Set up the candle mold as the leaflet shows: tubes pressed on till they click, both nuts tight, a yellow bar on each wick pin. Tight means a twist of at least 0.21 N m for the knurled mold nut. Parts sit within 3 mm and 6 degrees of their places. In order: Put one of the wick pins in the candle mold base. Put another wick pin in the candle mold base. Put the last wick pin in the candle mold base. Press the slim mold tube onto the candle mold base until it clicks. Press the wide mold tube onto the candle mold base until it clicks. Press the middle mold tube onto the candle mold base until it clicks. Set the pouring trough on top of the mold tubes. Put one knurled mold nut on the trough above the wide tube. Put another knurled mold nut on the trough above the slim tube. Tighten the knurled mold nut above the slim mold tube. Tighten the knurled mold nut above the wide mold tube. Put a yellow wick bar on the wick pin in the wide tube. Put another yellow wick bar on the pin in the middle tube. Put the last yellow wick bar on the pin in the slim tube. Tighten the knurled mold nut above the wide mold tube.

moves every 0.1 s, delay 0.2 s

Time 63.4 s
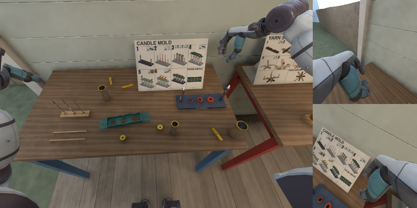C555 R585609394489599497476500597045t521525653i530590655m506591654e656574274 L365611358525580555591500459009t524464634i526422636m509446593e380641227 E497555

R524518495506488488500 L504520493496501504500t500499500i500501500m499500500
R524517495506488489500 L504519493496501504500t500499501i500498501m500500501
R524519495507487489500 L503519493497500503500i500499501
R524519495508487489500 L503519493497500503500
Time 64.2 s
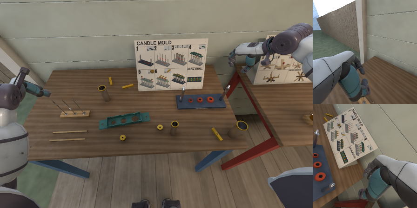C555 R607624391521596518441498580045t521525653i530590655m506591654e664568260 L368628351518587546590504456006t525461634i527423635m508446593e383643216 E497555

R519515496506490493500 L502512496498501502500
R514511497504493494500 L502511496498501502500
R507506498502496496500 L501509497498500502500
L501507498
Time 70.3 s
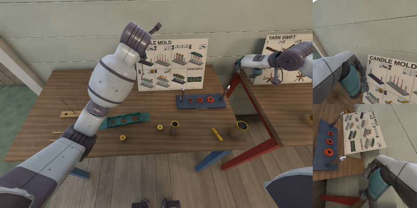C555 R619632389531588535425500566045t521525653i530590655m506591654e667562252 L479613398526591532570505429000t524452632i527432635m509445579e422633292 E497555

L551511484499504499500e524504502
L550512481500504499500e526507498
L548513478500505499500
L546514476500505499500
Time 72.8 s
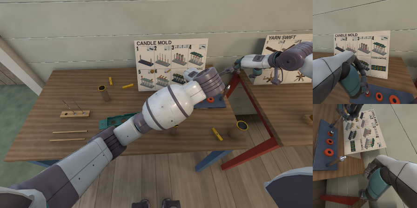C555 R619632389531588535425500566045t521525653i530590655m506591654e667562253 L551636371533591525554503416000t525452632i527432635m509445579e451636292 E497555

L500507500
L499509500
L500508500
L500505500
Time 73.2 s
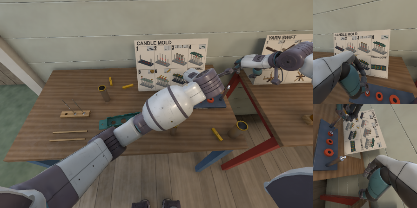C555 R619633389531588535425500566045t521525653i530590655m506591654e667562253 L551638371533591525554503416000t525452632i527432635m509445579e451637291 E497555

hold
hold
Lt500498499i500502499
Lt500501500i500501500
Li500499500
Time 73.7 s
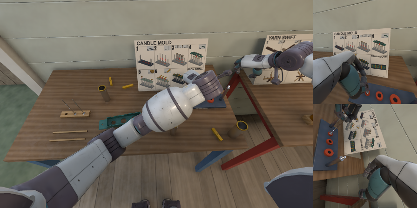C555 R619632389531588535425500566045t521525653i530590655m506591654e667562253 L551640371533591525554503416000t525452632i527432635m509445579e450638291 E497555

hold
Lt500501500i500499500
Li500498500
Lt500505500i499494499m500500501
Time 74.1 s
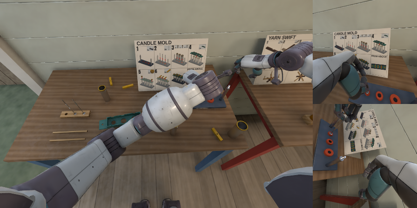C555 R619632389531588535425500566045t521525653i530590655m506591654e667562253 L551640371533591525554503416000t524453633i527431635m509445579e450638291 E497555

Lt500507500i499493500m500501507
Lt500505500m500502509
Lm500501509
Lm500499507
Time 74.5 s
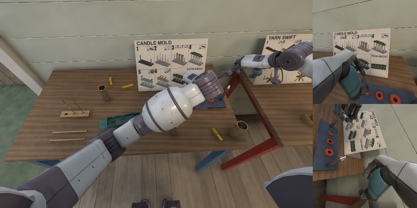C555 R619632389531588535425500566045t521525653i530590655m506591654e667562253 L551640371533591525554503416002t524458633i527426635m509445581e450638291 E497555

hold
hold
Lm500500502
hold
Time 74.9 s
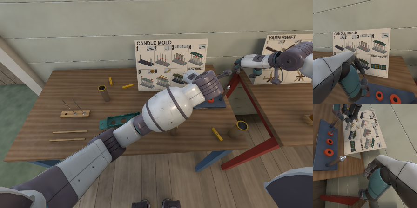C555 R619632389531588535425500566045t521525653i530590655m506591654e667562253 L551640371533591525554503416005t524460633i526423635m509446591e450638291 E497555

hold
L500488500t500501500i500499500
L498476500e503493510
L486472498500499500500e494493510
L471478496500497500500e484497504
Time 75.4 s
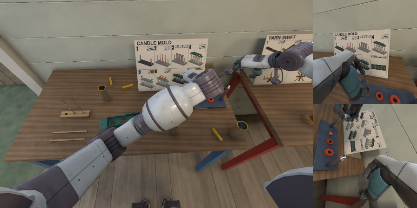C555 R619632389531588535425500566045t521525653i530590655m506591654e667562253 L550636371533591525554503416006t524461633i526423635m509446593e451637291 E497555

L458487495500496500500e473503496
L450496494500496501500e465506491
L447501492500496501500e461507487
L447501493500495500500e460506486
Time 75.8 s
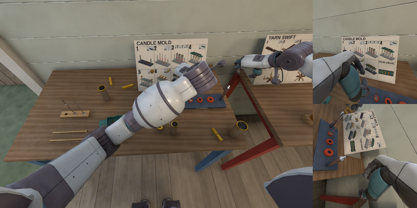C555 R619632389531588535425500566045t521525653i530590655m506591654e667562252 L539628369532591527557504418006t524461633i526423635m509446593e444636293 E497555

L447501493500495501500e460504484
L447502493500495501500e460503483
L447501493500496501500e460502482
L446502493499496501500e461501481
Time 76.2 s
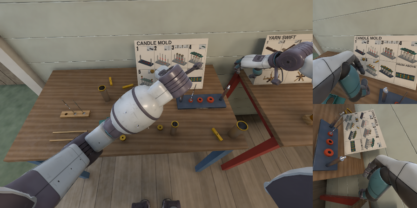C555 R619632389531588535425500566045t521525653i530590655m506591654e667562253 L514628366530591530563504423006t524461633i526423635m509446593e427639286 E497555

L447501493500495501500e461499480
L448500494500495500500e461497479
L448501493500495500500e461496477
L447501493500495501500e461495476
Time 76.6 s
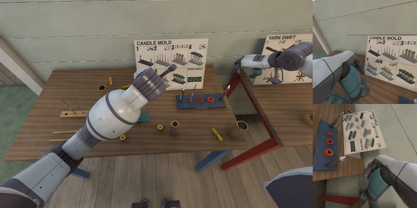C555 R619632389531588535425500566045t521525653i530590655m506591654e667562252 L493629363528591531568505427006t524461633i526423635m509446593e409639278 E497555

L447501493500495501500e462493475
L448500493500495501500e462491474
L448500493500495501500e462489473
L447500493500495501500e462488471
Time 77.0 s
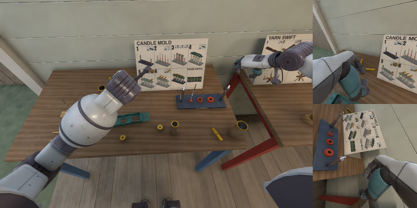C555 R619632389531588535425500566045t521525653i530590655m506591654e667562253 L467629360525591533573505432006t524461633i526423635m509446593e392637267 E497555

L447500493500496501500e463486470
L448500494500496500500e464484470
L448500493500495500500e465481469
L448500493500495501500e466479468
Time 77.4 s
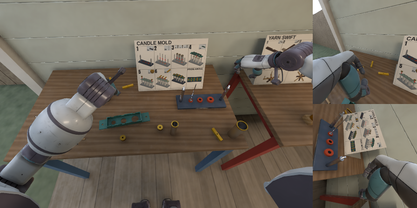C555 R619632389531588535425500566045t521525653i530590655m506591654e667562252 L444629357522591535578505437006t524461633i526423635m509446593e376632254 E497555

L448499493501495501500e468477468
R500501500500500500500 L447501493500495501500e469476467
L447501493500495501500e470474467
L448498494501495501500e472471468
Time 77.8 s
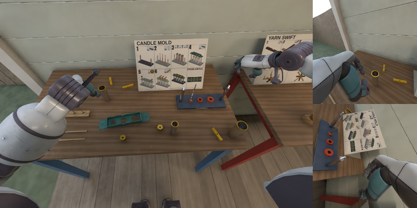C555 R619633389531588535425500566045t521525653i530590655m506591654e667562252 L421630354519591537582506443006t524461633i526423635m509446593e361622240 E497555

L448500493500496500500e475470468
L448500493500495500500e477470469
L451505493500495501500e481473471
L457509495501495501500e487479474
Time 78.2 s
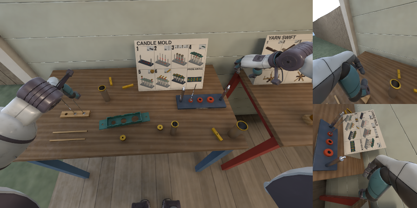C555 R619632389531588535425500566045t521525653i530590655m506591654e667562252 L401629352517591538585506448006t524461633i526423635m509446593e349610226 E497555

L472516497500496501500
L487519498500497501500
L497514499
L500505500
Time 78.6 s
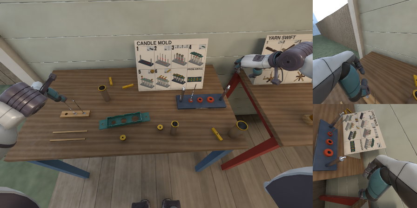C555 R619632389531588535425500566045t521525653i530590655m506591654e667562253 L382634349514591539589506454006t524461633i526423635m509446593e343602215 E497555

hold
hold
L500508499t500498501i500502500
L500516499t500499500i500501499
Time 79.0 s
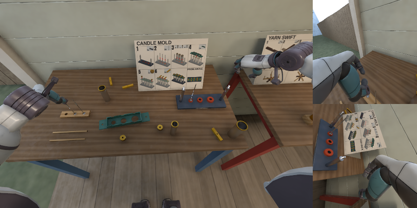C555 R619632389531588535425500566045t521525653i530590655m506591654e667562253 L382637349513591540589507455006t524461633i526423635m509446593e344603214 E497555

L500519499t500497499i500503499m500500498
L500516499t500498500i500502500m500499500
L500510499t500499500i500501500m500500499
Lt500497499i500503499m500500497
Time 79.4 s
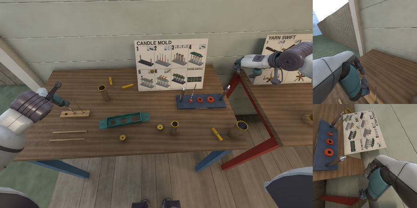C555 R619633389531588535425500566045t521525653i530590655m506591654e667562253 L382643349513591540589507455003t524459633i527425635m509446592e345605212 E497555

Lt500501500i500499500m500500501
Lt500499500i500501500m500500501
Lt500500501i500500501m500500502
Lt500496501i500504501
Lt500496501i500504501
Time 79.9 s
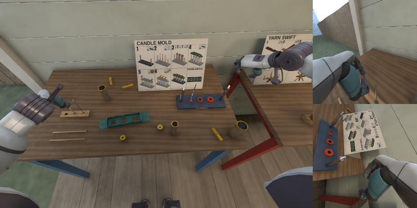C555 R619632389531588535425500566045t521525653i530590655m506591654e667562253 L382645348513591540589507455002t524458632i527426635m509446592e346607212 E497555

Lt500496500i501505500
Lt500496500i501505500
Lt500496500i501505500
Lt500500499i500501499
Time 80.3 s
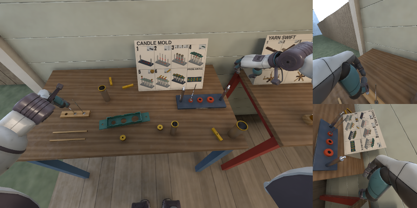C555 R619632389531588535425500566045t521525653i530590655m506591654e667562253 L382645348513591540589507455000t524454634i527431636m509446592e346607212 E497555

Lt500499498i500502498m500500499
Lt501496497i501504497m500501496
hold
Lt501495498i501505498m500500496
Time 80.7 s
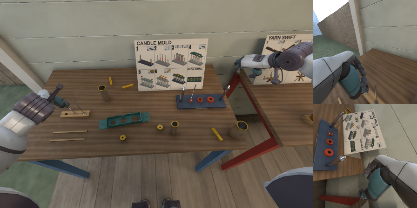C555 R619633389531588535425500566045t521525653i530590655m506591654e667562253 L382645348513591540589507455000t524453633i527432635m509446592e346607212 E497555

L500498500m500500496
L500491500m500500496e496494503
L500482500m500500496e494491505
L500479500m500500496e494491505
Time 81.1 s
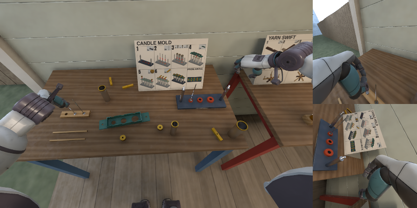C555 R619632389531588535425500566045t521525653i530590655m506591654e667562253 L382644348513591540589507455000t524452633i528433635m509446586e346606212 E497555

L500482500e495492505
L500489500m500500497
hold
Lm500499498
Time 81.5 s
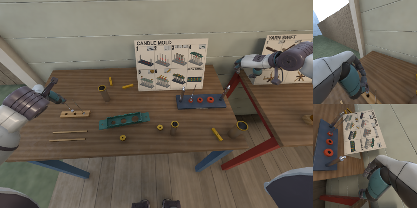C555 R619632389531588535425500566045t521525653i530590655m506591654e667562252 L382637348513591540589507455000t524452633i528433635m509446582e344603213 E497555

hold
L502500499
L510500494500502500500
L521499487500504500500
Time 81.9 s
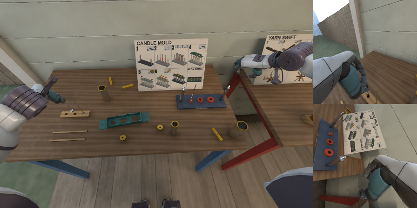C555 R619632389531588535425500566045t521525653i530590655m506591654e667562252 L382636348513591540589507455000t524452633i528433635m509445580e343602214 E497555

L533499481500506500500e502502494
L542499478500507500500e503504496
L547499480499508499500e506509502
L550498485499509499500m500499499e509515508
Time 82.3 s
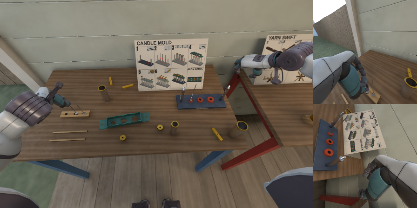C555 R619632389531588535425500566045t521525653i530590655m506591654e667562252 L393635342515591539586507449000t524452633i528433635m509445579e344603212 E497555

L552499491499509500500e513522515
L552499495499509500500e518526521
L553499500499509499500e522530526
L553499504499509499500e526532530
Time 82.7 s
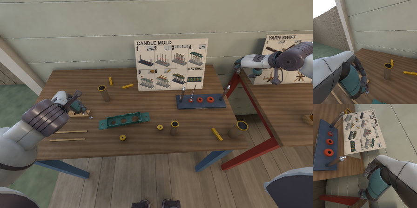C555 R619632389531588535425500566045t521525653i530590655m506591654e667562253 L415635336520591536579507439000t524452633i528433635m509444579e348610215 E497555

L553498507500509499500e529531532
L553497507500508499500e531528533
L552499507499508499500e533527533
L552499507499509499500e534524533
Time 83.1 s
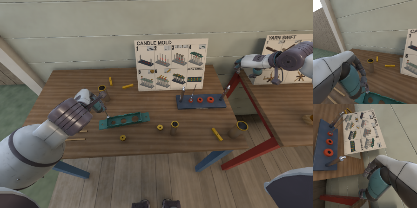C555 R619632389531588535425500566045t521525653i530590655m506591654e667562252 L438634338525591533570506429000t524452633i528433635m509444579e359623227 E497555

L553499507500509500500e535522533
L553498507500508499500e536519532
L553498507500508499500e536517531
L553499507499509499500e537514530
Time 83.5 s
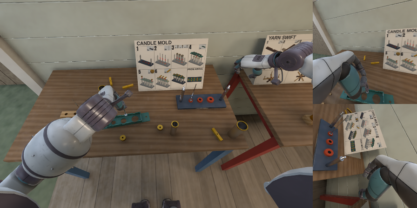C555 R619633389531588535425500566045t521525653i530590655m506591654e667562253 L459633341528591529562506422000t524452633i528433635m509444579e374634242 E497555

L553498507499509499500e537513530
L552497507500508499500e537510529
L552499506500508500500e537508527
L553498507500509500500e538506526
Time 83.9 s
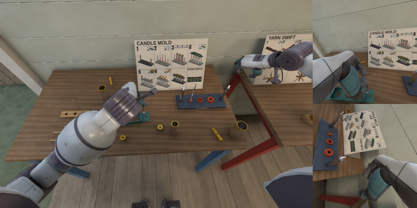C555 R619632389531588535425500566045t521525653i530590655m506591654e667562253 L485632344533591524550505414000t524452633i528433635m509444579e391641256 E497555

L553498507500509499500e538504525
L553499507499508499500e537503524
L553498507500508499500e537501523
L553497508500509499500e537499522
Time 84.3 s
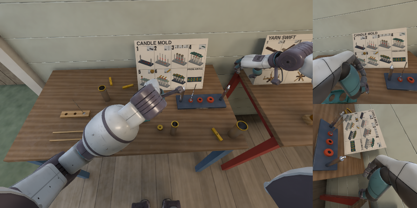C555 R619633389531588535425500566045t521525653i530590655m506591654e667562253 L508632346535592520539505408000t524452633i528433635m509444579e407643268 E497555

L552499507500509499500e536498520
L552498509500508499500e536496520
L551498514500508499500e535493521
L549499520499509499500e533490521
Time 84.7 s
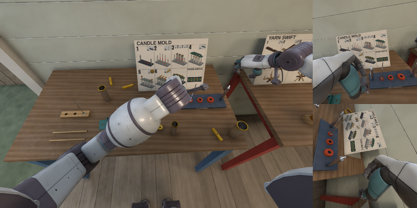C555 R619632389531588535425500566045t521525653i530590655m506591654e667562252 L532631350537592515527504404000t524452633i528433635m509444579e424643278 E497555

L545499528500509499500e530488523
L541499533500509499500e528485523
L537501535500508499500e525485522
L532502534500507499500e521485519
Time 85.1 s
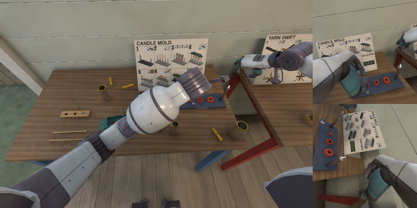C555 R619632389531588535425500566045t521525653i530590655m506591654e667562253 L553630359539592509515503401000t524452633i528433635m509444579e439639289 E497555

L520512523500505499500e511493508
L509517512e502501498
L502514504
hold
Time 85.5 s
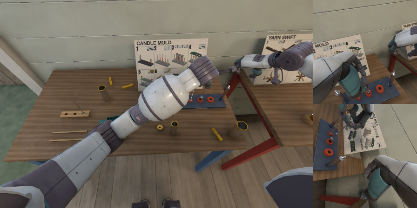C555 R619633389531588535425500566045t521525653i530590655m506591654e667562252 L564633371539592504505502400000t524452633i528433635m509444579e448633296 E497555

L498501500
hold
hold
hold
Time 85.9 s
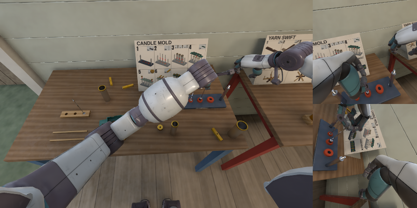C555 R619632389531588535425500566045t521525653i530590655m506591654e667562253 L565636371540591505505503400000t524452633i528433635m509444579e448634296 E497555

L500503501
L500507501
L500509501
L500509500
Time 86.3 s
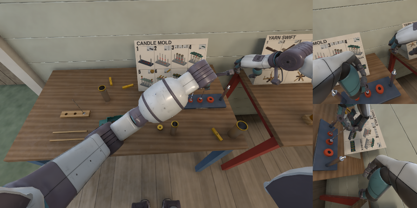C555 R619632389531588535425500566045t521525653i530590655m506591654e667562253 L565636371540591505506503400000t524452633i528433635m509444579e448634295 E497555

L500506500t502496498
hold
hold
hold
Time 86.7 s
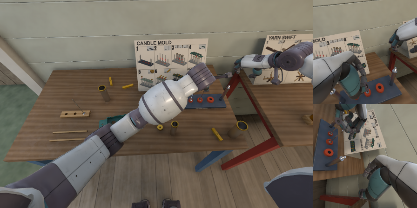C555 R619633389531588535425500566045t521525653i530590655m506591654e667562253 L565640372540591505506503400000t525452633i528433635m509444579e448635294 E497555

Lt501497499i500503498
Lt500499500i500501500
Lt500501500i500499500
hold
